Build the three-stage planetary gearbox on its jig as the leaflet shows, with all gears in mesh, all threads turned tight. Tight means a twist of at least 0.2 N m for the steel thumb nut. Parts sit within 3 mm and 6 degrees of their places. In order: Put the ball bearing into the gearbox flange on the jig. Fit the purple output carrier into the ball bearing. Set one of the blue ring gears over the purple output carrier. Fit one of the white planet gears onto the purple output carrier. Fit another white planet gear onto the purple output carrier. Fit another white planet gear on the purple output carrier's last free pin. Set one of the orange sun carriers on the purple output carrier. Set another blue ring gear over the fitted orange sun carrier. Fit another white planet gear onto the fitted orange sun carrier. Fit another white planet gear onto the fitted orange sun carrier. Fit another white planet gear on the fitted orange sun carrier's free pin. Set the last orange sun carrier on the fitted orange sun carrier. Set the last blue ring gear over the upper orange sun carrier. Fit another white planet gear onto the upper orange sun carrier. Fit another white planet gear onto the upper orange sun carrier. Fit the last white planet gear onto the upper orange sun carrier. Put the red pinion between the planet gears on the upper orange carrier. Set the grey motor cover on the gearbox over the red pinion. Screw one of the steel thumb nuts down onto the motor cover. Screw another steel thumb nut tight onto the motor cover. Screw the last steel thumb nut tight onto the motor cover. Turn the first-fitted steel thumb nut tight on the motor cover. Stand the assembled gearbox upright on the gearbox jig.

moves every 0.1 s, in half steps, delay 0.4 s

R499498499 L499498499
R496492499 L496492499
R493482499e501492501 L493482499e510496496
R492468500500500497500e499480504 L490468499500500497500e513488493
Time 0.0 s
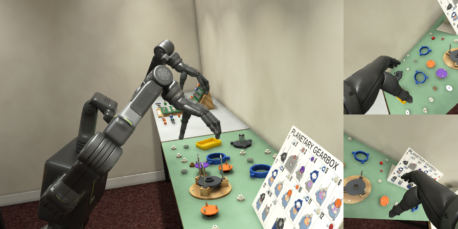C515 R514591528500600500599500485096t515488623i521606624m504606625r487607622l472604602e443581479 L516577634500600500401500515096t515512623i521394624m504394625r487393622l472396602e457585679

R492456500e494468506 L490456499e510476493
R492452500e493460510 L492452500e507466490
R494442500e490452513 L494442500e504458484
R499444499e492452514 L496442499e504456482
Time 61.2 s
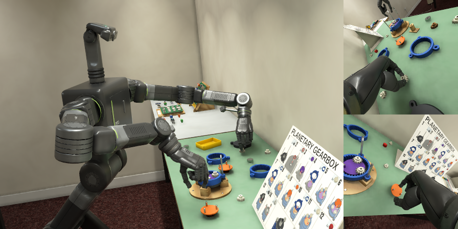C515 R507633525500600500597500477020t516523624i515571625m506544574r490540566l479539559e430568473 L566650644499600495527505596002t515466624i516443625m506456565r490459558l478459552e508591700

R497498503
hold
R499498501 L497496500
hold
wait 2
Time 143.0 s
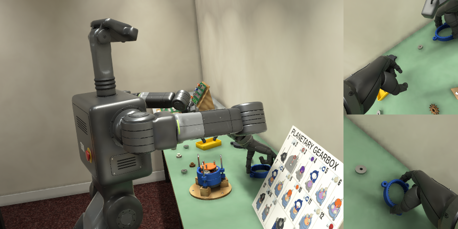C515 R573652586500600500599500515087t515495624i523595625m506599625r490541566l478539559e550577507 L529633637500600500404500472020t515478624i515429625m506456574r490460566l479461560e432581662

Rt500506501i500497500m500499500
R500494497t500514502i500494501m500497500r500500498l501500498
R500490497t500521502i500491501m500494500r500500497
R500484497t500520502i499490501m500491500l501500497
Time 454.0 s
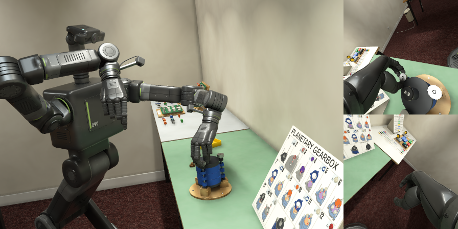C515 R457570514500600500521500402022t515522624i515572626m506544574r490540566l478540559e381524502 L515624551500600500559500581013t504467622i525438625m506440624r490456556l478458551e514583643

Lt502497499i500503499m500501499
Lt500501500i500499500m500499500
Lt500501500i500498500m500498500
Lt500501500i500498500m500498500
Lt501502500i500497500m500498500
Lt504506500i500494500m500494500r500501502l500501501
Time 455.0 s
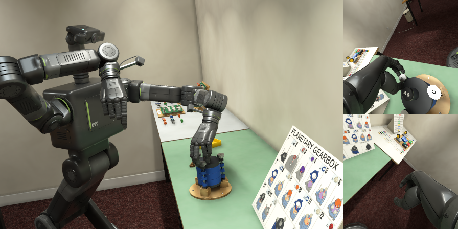C515 R457570514500600500521500402022t515522624i515572626m506544574r490540566l478540559e381524502 L515624551500600500560500580020t504471623i525435625m506437625r490456556l478458551e514583643

Ll501500503
Lr500501502l501500503
hold
Lr500500501
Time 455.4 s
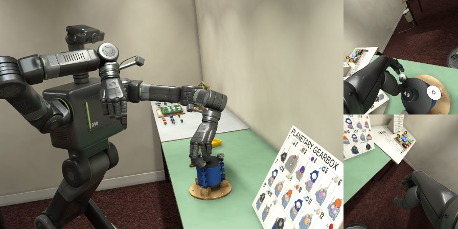C515 R457570514500600500521500402022t515522624i516572626m506544574r490540566l478540559e381524502 L514623551500600500560500580033t512477623i524429625m506429625r490458560l478460555e514582643

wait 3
L500502503500496500500t501498500i500503500m500503500
L502502504500490500500t501496500m500503499r500500499l501500499
L502500504499474501500t501499500m500503500r499500500l501500500
L500498503499458501500t501497500i500502500m500502500r500500499e508492535
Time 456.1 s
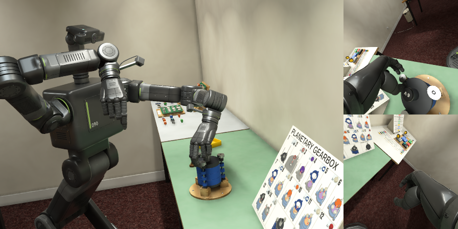C515 R457570514500600500521500402022t515522624i516572626m506544574r490540566l478540559e381524502 L514623551500600500560500580032t514476624i524429625m506429626r490460566l478461560e514582643

L500498503499436499500t501501500i500501500m500501500r500500501
L500500503499420499500
L497500503497412500500i500499500m500499500
L497500503497410500500e505488518
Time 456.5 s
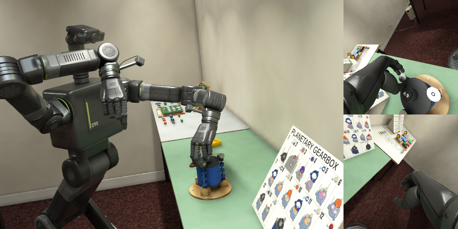C515 R457570514500600500521500402022t515522624i516572626m506544574r490540566l478540559e381524502 L515624551500600501553500585027t514474624i524432625m506432625r490460566l479461559e515582645

L499498501497408500500r500500499
L499498499500404500500
L499496499500400500500
L499496499500398500500
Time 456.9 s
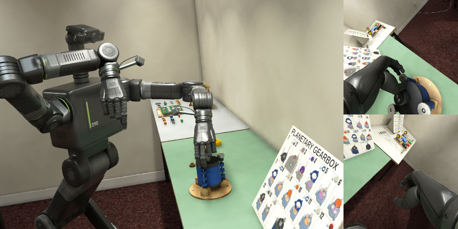C515 R457570514500600500521500402022t515522624i515572626m506544574r490540566l478540559e381524502 L515624551500600501506499600027t515474624i524433625m506433625r490460567l479461560e517578652

L500496500500400500500
L500498500500410500500e480496428
L500498503501428499500
L500498503501460499500
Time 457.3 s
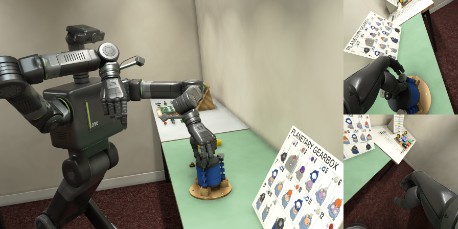C515 R457570514500600500521500402022t515522624i515572626m506544574r490540566l478540559e381524502 L515624551500600500443499582028t515475624i524432625m506432625r490460566l479461560e516577649

hold
L500498503500498500500
hold
hold
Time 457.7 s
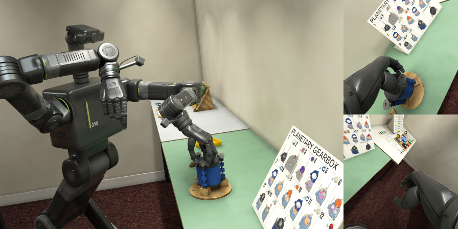C515 R457570514500600500521500402022t515522624i515572626m506544574r490540566l478540559e381524502 L515624551500600500406500535028t515475624i524432625m506432625r490460566l479461560e513577637

hold
hold
hold
L499498504t500496500i500505500m500505500
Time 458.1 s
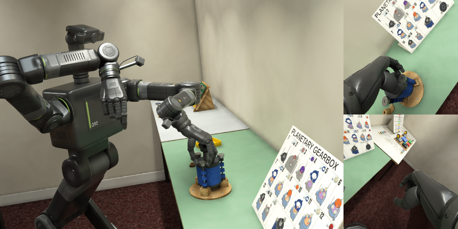C515 R457570514500600500521500402022t515522624i515572626m506544574r490540566l478540559e381524502 L515624551500600500404500529028t515475624i524432625m506432625r490460566l479461560e512577635

L499500504
Lt500496500i500506500m500505500
Lt499500500
Lt501485496i499507498m500507497r500500499l500500499
Lt503470489i497513495m500514493r500500497l500500497
Lt504465485i497515494m499516492
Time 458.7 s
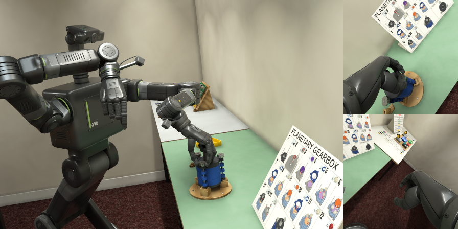C515 R457570514500600500521500402022t515522624i515572626m506544574r490540566l478540559e381524502 L515624551500600500404500529022t515473624i524436626m506436626r490460566l479461560e512577635

Lt503472489i498511495m499513494r500500497l501500497
Lr500500497l501500498
Lt503470487i498514495m500515493l501500498
Lt503466485i497516494m500517492r500500497l500500498
Lt504463482i497518493m500519491l500500498
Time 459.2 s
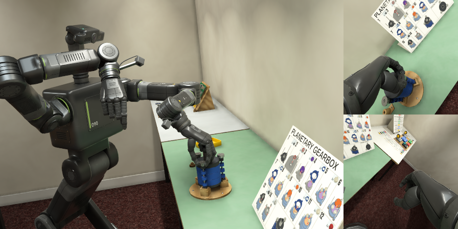C515 R457570514500600500521500402022t515522624i515572626m506544574r490540566l478540559e381524502 L515624551500600500404500529017t516470624i523439625m506437625r490460564l479460557e512577635

Lt503470487i497514495m500515493r500499497l500500498
Lt502475490i498511496m499513494r500499497l500499498
Lt501476491i498510496m499512495l500499498
L500498503500506500500i498511496r499499498
L500498503500520500500t502473489i498513496m500514494l500499499
L500498503500530500500t501478492i498510497m500511495r499499499
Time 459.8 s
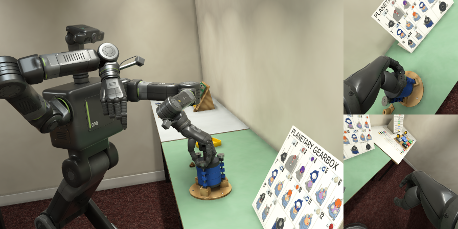C515 R457570514500600500521500402022t515522624i515572626m506544574r490540566l478540559e381524502 L515624551500600500404500529017t516470624i524439625m507437625r490460559l479460554e512577635

L500498503500534500500r500498499l500499499
L500498503500528500500t499474490i498512495m500513494
Lt499470487i498515494m500514493
Lt498466484i498517493m499516492
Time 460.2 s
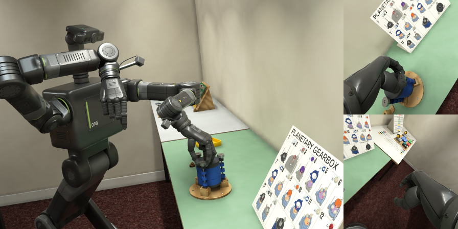C515 R457570514500600500521500402022t515522624i515572626m506544574r490540566l478540559e381524502 L515624551500600500406500534017t516470624i523438625m506437625r490459556l479459552e513577636

Lt498465483i498518493
Lt498464482i497518493m499516492
L499496501499504501500t497464483
L500496503499514501500
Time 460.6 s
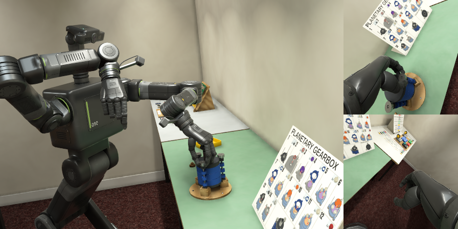C515 R457570514500600500521500402022t515522624i515572626m506544574r490540566l478540559e381524502 L515624551500600500414500550017t520470624i523438625m506438624r490457556l478458551e514577640

L500498503499522499500t497466484i497517493
L500498503499516499500t496467484
Lt495468485i498516494m501515493
L500496503500502500500
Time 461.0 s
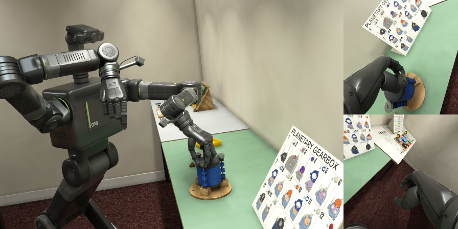C515 R457570514500600500521500402022t515522624i515572626m506544574r490540566l478540559e381524502 L515624551500600500414500551015t519469624i524438625m504438624r490457556l478458551e514578641

hold
Lt494469486i497514495
L500498503500508500500
L500498503500518500500t493470486i497513495m501515493e505492513
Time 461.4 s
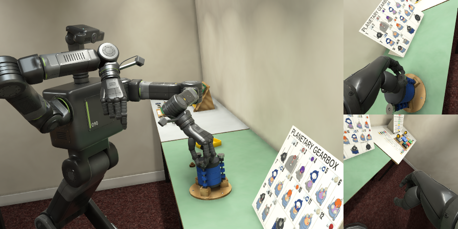C515 R457570514500600500521500402022t515522624i515572626m506544574r490540566l478540559e381524502 L515624551500600500419500559015t519469624i524439625m504438624r490457556l478458551e515578643

L502498504500520500500
Lt492471487m501514493
hold
Lt491470486m501515493
hold
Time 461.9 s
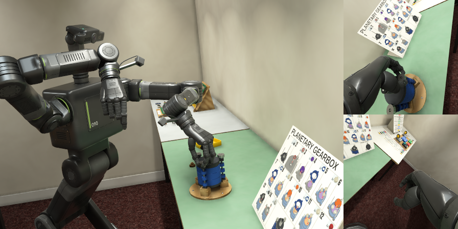C515 R457570514500600500521500402022t515522624i515572626m506544574r490540566l478540559e381524502 L515624551500600500423500564015t519469624i524439625m504438625r490457556l478458551e515577644

L502498504500504500500
L502498504500514500500
L502498504500522500500t490470486
L502498504500518500500
hold
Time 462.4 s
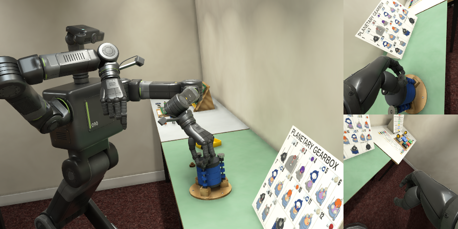C515 R457570514500600500521500402022t515522624i515572626m506544574r490540566l478540559e381524502 L515624551500600500426500567015t519469623i523439625m505438625r490457556l478458551e515577645

Lt488470486
hold
Li499507497m500518491
Lt496479492i500504499m500514494
